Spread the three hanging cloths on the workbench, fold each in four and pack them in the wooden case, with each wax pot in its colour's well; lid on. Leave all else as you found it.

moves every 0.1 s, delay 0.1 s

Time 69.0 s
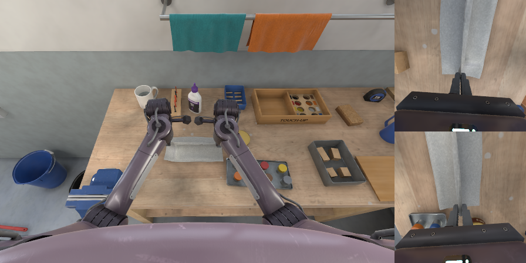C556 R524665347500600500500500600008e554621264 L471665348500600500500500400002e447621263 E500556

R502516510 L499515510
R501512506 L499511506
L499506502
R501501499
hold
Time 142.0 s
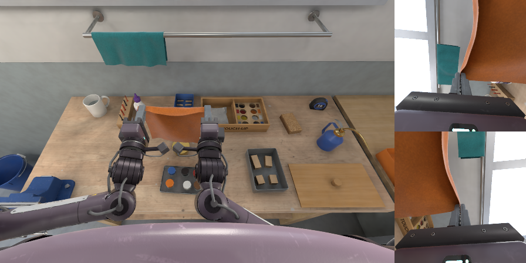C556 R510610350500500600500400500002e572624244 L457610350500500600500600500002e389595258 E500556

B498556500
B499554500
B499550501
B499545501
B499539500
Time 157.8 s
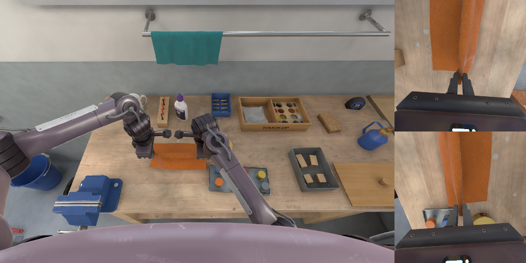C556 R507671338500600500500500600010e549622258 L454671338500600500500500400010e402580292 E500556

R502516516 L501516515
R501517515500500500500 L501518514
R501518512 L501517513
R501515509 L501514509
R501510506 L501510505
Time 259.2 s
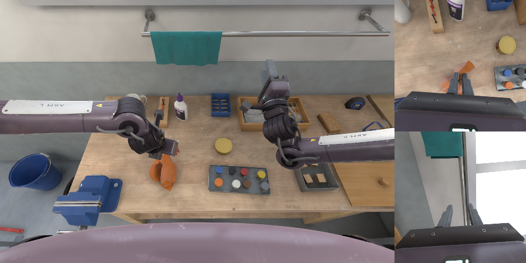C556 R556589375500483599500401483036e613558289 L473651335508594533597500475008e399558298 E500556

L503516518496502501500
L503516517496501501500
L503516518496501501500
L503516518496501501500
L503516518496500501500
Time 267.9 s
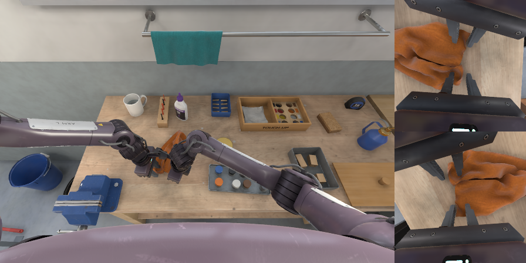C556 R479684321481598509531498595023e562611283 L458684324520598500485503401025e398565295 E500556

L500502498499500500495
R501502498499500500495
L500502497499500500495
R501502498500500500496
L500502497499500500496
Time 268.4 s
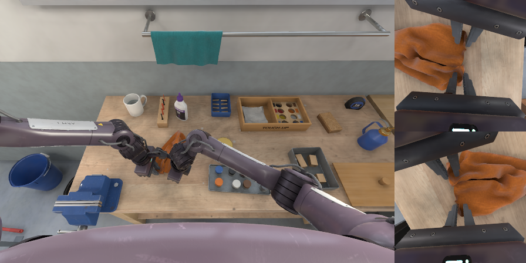C556 R479684321481598508531498595010e562611283 L458684324521598499485503401014e398565295 E500556

R502502498499500500497
L500502497499500500497
R502502498500500500497
L500502498500500501497
hold
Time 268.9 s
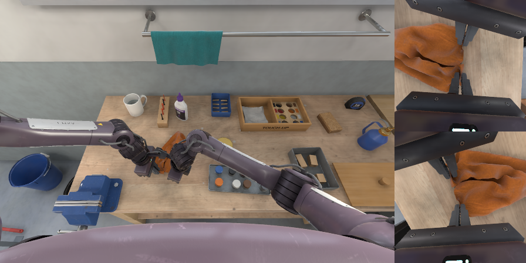C556 R479684321481598508531498595002e562611283 L458684324521598499485502401002e398565295 E500556

hold
hold
R502502498499500500505
L500502497499499500505
hold
hold
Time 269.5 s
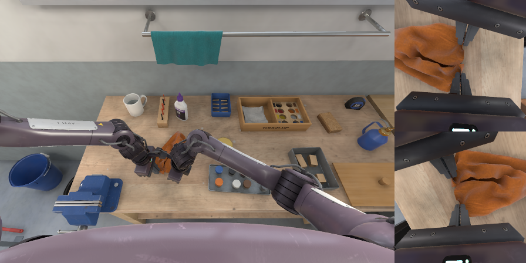C556 R479684321480598508531499595002e562611283 L458684324521598499486502401002e398565295 E500556

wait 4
R503499499501499497492 L499499499502501502492
R505495499502497493500 L497495500504501505500
R507489500503495490500 L496489504506500508500
R509484502503493488500 L494484506508501510500e500496501
R511479504505493488500e483487515 L493480508509501510500e497496499
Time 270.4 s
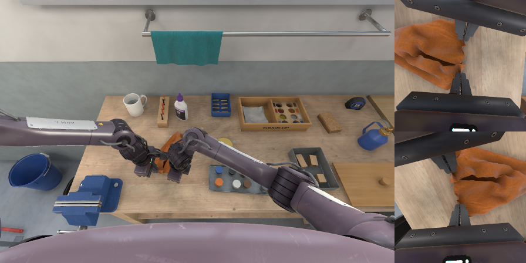C556 R481681321491599510525493596002e557609285 L457681325512599506485508402002e398563295 E500556

R512476506506494490500e492471532 L492477509510499508500e496492498
R516474509507495493500e505461540 L492474510510498504500e492488495
R521474512508496496500e515461534 L491474511509497501500
R521474512508497498500e518465526 L493473512508497499500
R519473513508497499500e516468521 L495473512508497499500
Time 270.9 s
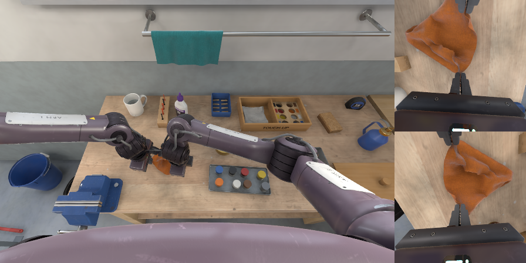C556 R489668326503597523514477596002e561592301 L452668331503597523486523404002e392557290 E500556

R517473514508497499500e513469517 L497473512509497499500
R514472515508497499500e511470514 L500472513509497499500
R512471516509498499500e509470513 L502471514509497499500
R512471517509498499500e507468512 L503472515509498500500
R511471518509498499500e507463512 L504471516509498500500
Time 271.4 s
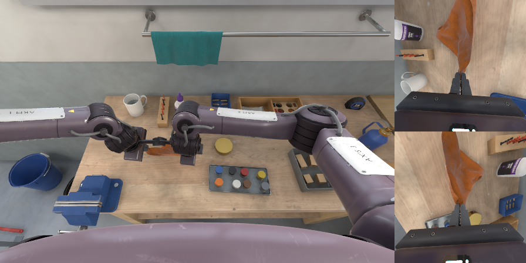C556 R497653335503592539508461592002e568575310 L451653339503592539492539408002e387551286 E500556

R510472518509498499500e505462510 L504472515509498499500
R510472519509498499500e505462508 L504472515509498499500
R509472519508498499500e503460506 L504471516509498500500
R508472519508498499500e502462504 L505472516508498500500
R507472520509498500500e502463501 L505472517509498500500
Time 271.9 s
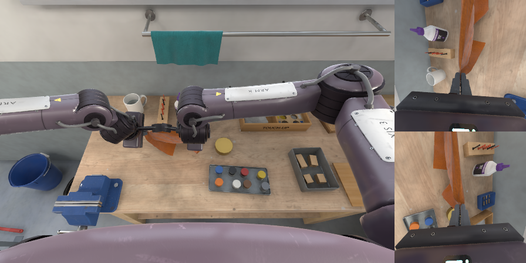C556 R502637346502585553504447584002e570553313 L452637348502584554496554416002e386547285 E500556

R507472521509498500500e501462499 L504472518509498500500
R507472522508499499500e502469497 L503472519508498500500
R506473522508499499500e504480497 L503473519508498500500
R506475522508499500500e507487497 L504475519508499500500
R505480518507499500500 L503480516507499500500
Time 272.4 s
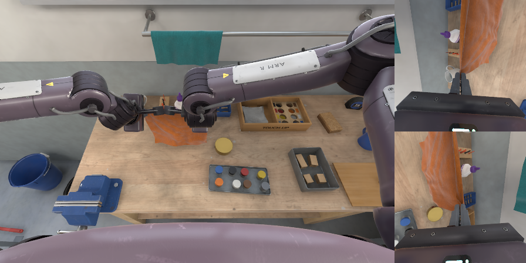C556 R504623359501575566501434575002e572538312 L454622359501575566499566425002e387544286 E500556

R504486512505499500500 L503485511505499500500
R503492506 L501491505
hold
L500500499
hold
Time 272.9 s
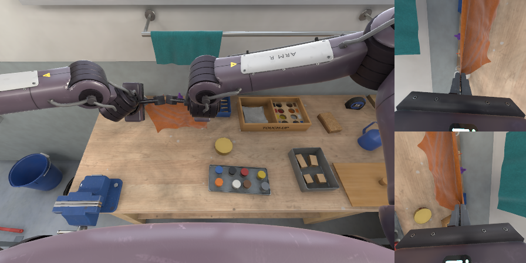C556 R505617364500571570500430571002e573537311 L455617364501571571500571429002e388543286 E500556

hold
hold
hold
hold
hold
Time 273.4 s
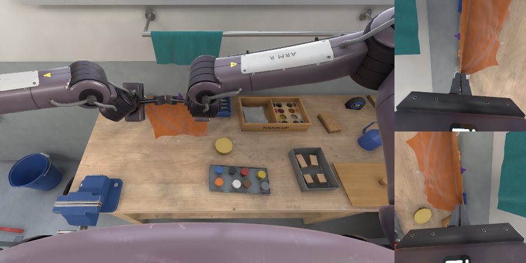C556 R505617364500571570500430571002e573537311 L455617364501571571500571429002e388543286 E500556

hold
hold
hold
hold
hold
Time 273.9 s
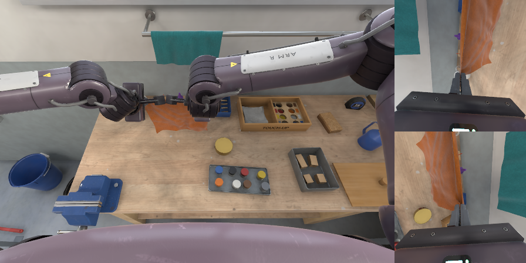C556 R505617364500571570500430571002e573537311 L455617364501571571500571429002e388543286 E500556

hold
hold
hold
hold
hold
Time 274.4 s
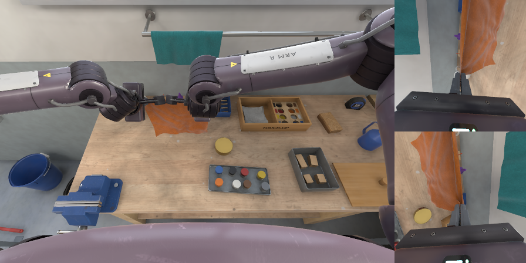C556 R505617364500571570500430571002e573537311 L455617364501571571500571429002e388543286 E500556

hold
hold
hold
hold
hold
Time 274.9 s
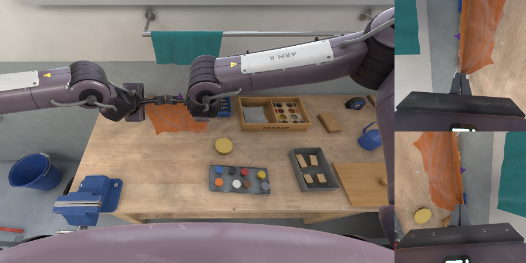C556 R505617364500571570500430571002e573537311 L455617364501571571500571429002e388543286 E500556

hold
hold
hold
hold
hold
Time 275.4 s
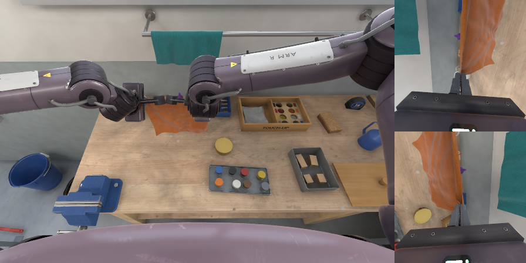C556 R505617364500571570500430571002e573537311 L455617364501571571500571429002e388543286 E500556

hold
R502503504 L500503504
R502507510499500499500 L500508509499499501500
R502515513498500499500 L499516512497499501500
R502521511497500500500 L499522512495499500500
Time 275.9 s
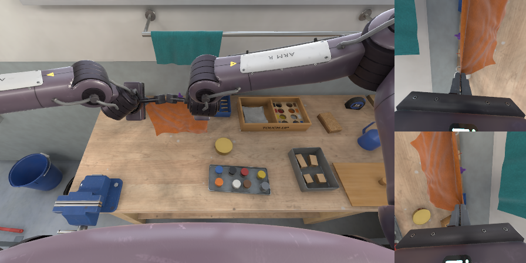C556 R505619367500572569500431572002e573539312 L455620367500572570500570428002e390544289 E500556

R502524498496500500500 L499525499495499500500
R503524484496501499500 L499524484496500501500
R502523477496501499500e496511502 L499523476497500501500e501506501
R502523475496500500500e497510502 L499523475497499500500
R502524477497500500500 L499524477496499500500
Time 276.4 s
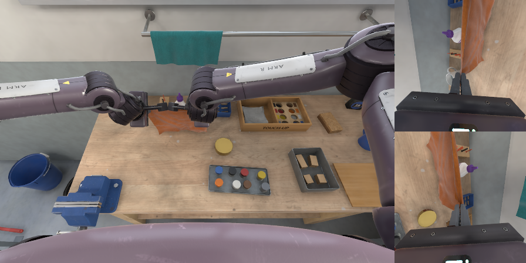C556 R505632363500577564500436577002e572544313 L454632362500577564500564423002e390548289 E500556

R502526478497500500500 L500525478496500501500
R502526479496501500500 L500526479496500501500
R503525479496501499500 L500525478496500500500
R502524477496500499500 L499525476496500500500
R502524475496500500500 L499524476496499501500
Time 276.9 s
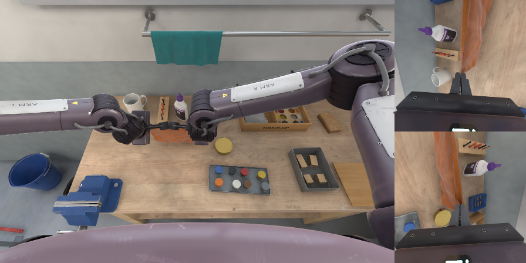C556 R505646352500581559500441581002e570552313 L455646351500581558500558419002e389553288 E500556

R502524476496500500500e496513500 L499523476496499501500e503507503
R502524477496500500500e495512500 L499524476496500500500e502506501
R502524476496501499500 L499524476496500500500
R502523476496501499500 L499524476496500501500
R502523475496500500500 L499523475496500501500
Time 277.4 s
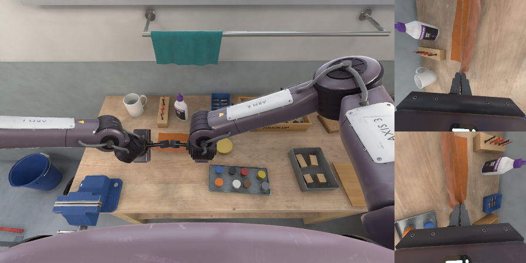C556 R505658340500585553500447585002e568559313 L454658340500585553500553415002e390557289 E500556

R502523475496500500500 L499523474496500501500
R503522474495500500500 L500522474495500501500
R502522474494500500500e496512498 L500522474495500500500
R502522473494500499500 L499522474494499500500e500516495
R502521473494501499500 L499521473493499501500
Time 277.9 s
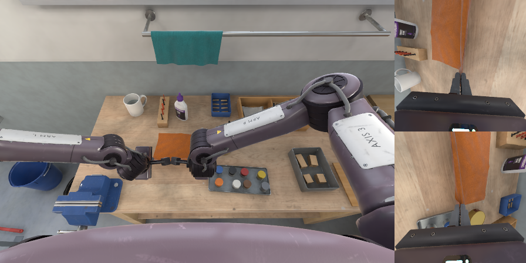C556 R505670327500589545500455589002e566567312 L455670327500589546500546411002e390564288 E500556

R501520472493501500500 L499520472493500501500
R502519471492500500500 L499519471493500500500
R503517469490500500500 L499517469490500500500
R502515468488500500500 L500514468488500501500
R502511473489500499500e499506498 L499511472489500501500
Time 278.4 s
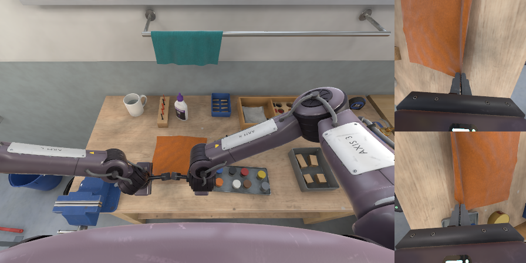C556 R505680313500595531500469595002e566574310 L455680312500595531500531405002e391569287 E500556

R502507480491500499500 L499507479491500501500
R501503488 L499503488
L499501495
L499500497499500500500
hold
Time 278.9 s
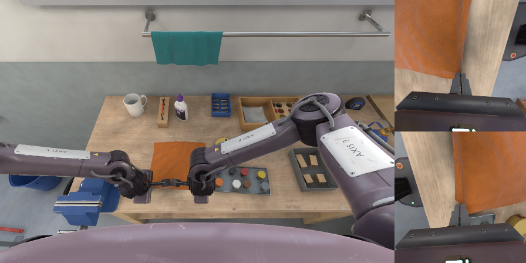C556 R505683306500598522500478598002e566575310 L455683306500598522500522402002e392570287 E500556

hold
R502498499496501500500 L500499499496500501500
R502496500492501500500 L500496500492500501500
R503492502488500500500 L500492502489500501500
R503488504487500500500 L500488504487500501500
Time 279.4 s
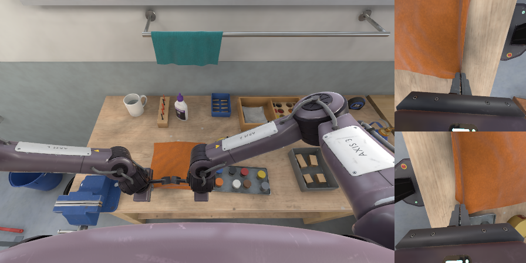C556 R505682306500599514500486599002e568573310 L455682306500599514500514401002e393569289 E500556

R502483508492500500500 L499483508
R502480511498500499500 L499480511e502488506
R502480513501500499500 L500480513501500501500e502488506
R503482515 L500481515e502490505
R503484518501500499500 L501484517e503491506
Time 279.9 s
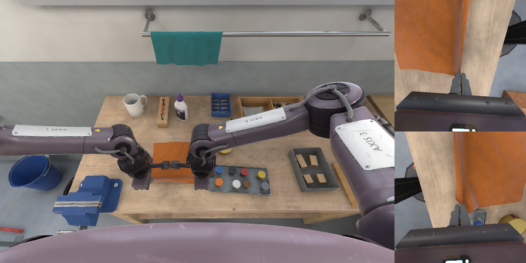C556 R505672313500600506500494600002e571567311 L455672312500600506500506400002e394563291 E500556

R504487521 L501487520
R504490522 L501490522
R504492522e499491502 L501492522
R504495523e497492502 L501495522
R503498522499500500500 L500498522
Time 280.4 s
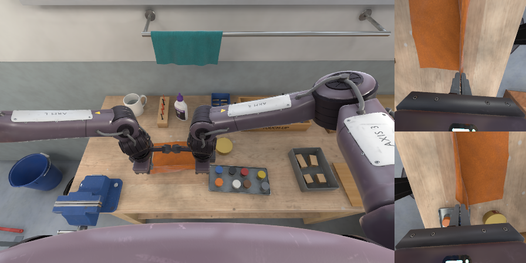C556 R506666325500600506500494600002e570562312 L455666325500600506500506400002e397561295 E500556

R503502522498500500500 L500502522498500500500
R504506522497501500500 L501505522497500500500
R504509521497501499500 L500508521497500501500
R504510520497500499500 L500510520497500501500
R504511519 L500512519497500501500
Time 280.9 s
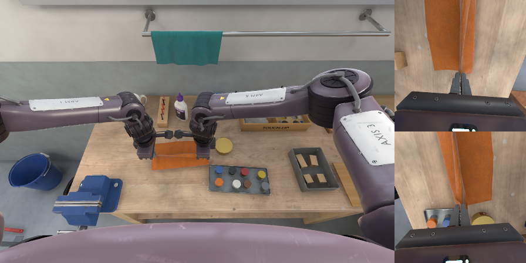C556 R507669339500600501500499600002e566563312 L456669338500600501500501400002e404562300 E500556

R504513519498500500500 L500513519
R504515517 L500514517
R504517516 L500516516
R503518515 L499518515
R503518514 L499519514e522510508
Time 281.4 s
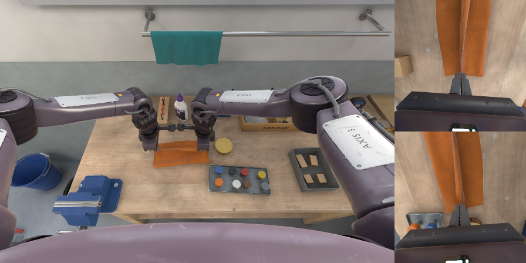C556 R507677348499600499500501600002e559568312 L456677348500600500500500400002e413567304 E500556

R503516510 L499515511
R503512506 L499511506
L498506501
R503502498
hold
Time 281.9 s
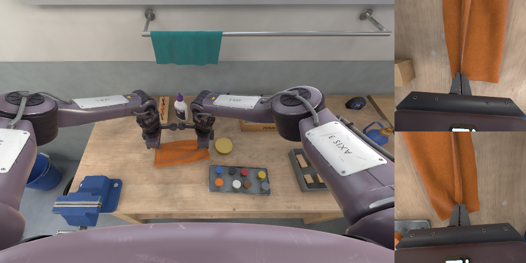C556 R507682353499600500500500600002e554572310 L456683353500600500500500400002e418570305 E500556

hold
hold
R504497497500500499500 L499496497499499500500
R504491496500499498500 L500491494499498500500
R505486494500498498500 L500486492500498501500
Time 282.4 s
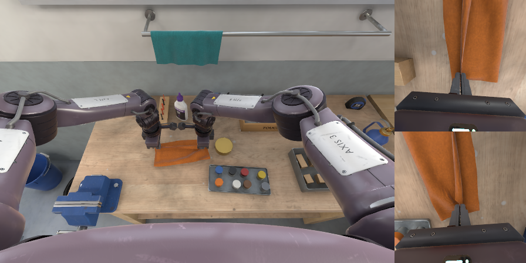C556 R507681352500600500499500600002e555570311 L457681352500600500501500400002e417569305 E500556

R505482492500498499500 L500483489500497501500
R505481491500498499500e508486503 L501481487
R505482490499497499500 L501481486499497501500
R505483489 L501483485499497501500
R505484489500498499500 L501484485500498501500
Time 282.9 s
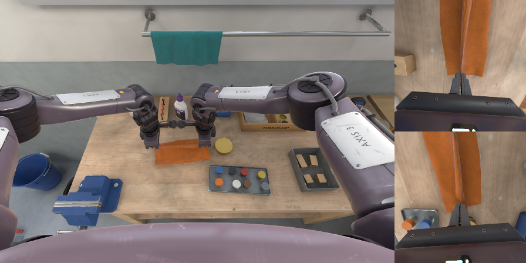C556 R508671349500600500495500600002e561563313 L458671346500600500506500400002e411564303 E500556

R505485488500497499500 L502484484500498500500
R505486486 L501486481499497500500
R505488484499498500500 L501488480
R506490483 L502490479500498501500
R506491482500499499500 L503492478
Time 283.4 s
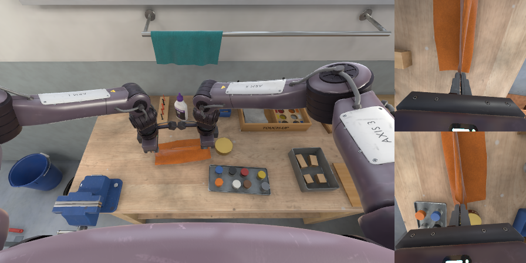C556 R510664342500600500490500600002e568559313 L459664337500600500510500401002e404562300 E500556

R506493482500499499500 L502493479499498501500e496496498
R505496490500499499500 L500496487
R503499499499499499500 L499499497499499501500
R501503509499499499500 L498503507
R500506516 L496505514
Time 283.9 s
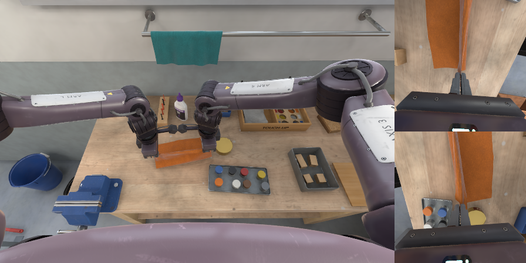C556 R510662340501600499488501599002e569558313 L460663335500600500512500401002e404561300 E500556

R500508519 L496507516
R500509518 L496508516
R500511516 L496510514
R500512514 L495512513
R500514513 L496514512
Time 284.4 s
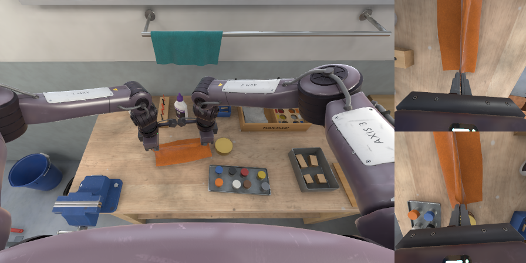C556 R509668350501600499488501599002e562562313 L458668344500600499512499401002e408563302 E500556

R501517512 L496516511
R501518510 L496518509
R501519508 L496519508
R502520506 L497520505
R503520504 L497519503
